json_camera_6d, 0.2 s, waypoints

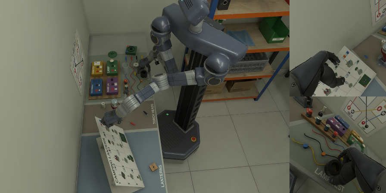R -8 -205 1805, 0 59 81, -98 15 -11, 48, tips 15 4 124, 15 89 126, 6 44 74, -10 40 66, -22 39 59. L -180 147 1233, 0 59 81, 100 -3 2, 50, tips 15 -14 124, 24 -79 125, 6 -80 126, -10 -40 66, -21 -39 59. Base. Camera 1379, 0 -59 -81
{"right": {"position": [-0.008, -0.205, 1.805], "rotation": [0.183, 0.793, -0.581, -0.983, 0.146, -0.110], "gripper": 0.048, "thumb": [0.015, 0.004, 0.124], "index": [0.015, 0.089, 0.126], "middle": [0.006, 0.044, 0.074], "ring": [-0.010, 0.040, 0.066], "little": [-0.022, 0.039, 0.059]}, "left": {"position": [-0.180, 0.147, 1.233], "rotation": [-0.035, -0.805, 0.593, 0.999, -0.028, 0.021], "gripper": 0.050, "thumb": [0.015, -0.014, 0.124], "index": [0.024, -0.079, 0.125], "middle": [0.006, -0.080, 0.126], "ring": [-0.010, -0.040, 0.066], "little": [-0.021, -0.039, 0.059]}, "base": [0.000, 0.000, 0.000]}

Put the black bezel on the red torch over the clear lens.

{"right": {"position": [-0.008, -0.199, 1.814], "rotation": [0.183, 0.793, -0.581, -0.983, 0.147, -0.109], "gripper": 0.048, "thumb": [0.015, 0.004, 0.124], "index": [0.015, 0.090, 0.126], "middle": [0.006, 0.044, 0.074], "ring": [-0.010, 0.040, 0.066], "little": [-0.021, 0.039, 0.059]}, "left": {"position": [-0.180, 0.147, 1.234], "rotation": [-0.035, -0.805, 0.593, 0.999, -0.028, 0.021], "gripper": 0.050, "thumb": [0.015, -0.014, 0.124], "index": [0.024, -0.079, 0.125], "middle": [0.006, -0.080, 0.125], "ring": [-0.010, -0.040, 0.066], "little": [-0.021, -0.040, 0.059]}, "base": [0.000, 0.000, 0.000]}
